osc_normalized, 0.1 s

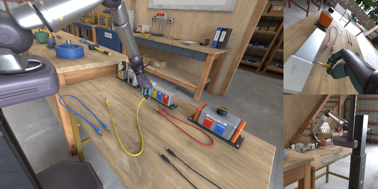R 583 -112 47, 5 -2 -100, -14 -99 1, 8, tips 14 36 124, 25 58 126, 6 58 125, -10 42 57, -22 41 52. Base. Camera 53 -588 460, 62 61 -49, 73 -68 9

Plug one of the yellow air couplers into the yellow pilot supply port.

[0.011, -0.004, -0.001, 0.000, 0.000, 0.000, 1.00, 0.000, 0.000, 0.000, 0.000, 0.000, 0.000, 0.000, 0.000, 0.000, 0.000, 0.000, 0.000, 0.000, 0.000, 0.000, 0.000, 0.000, 0.000]
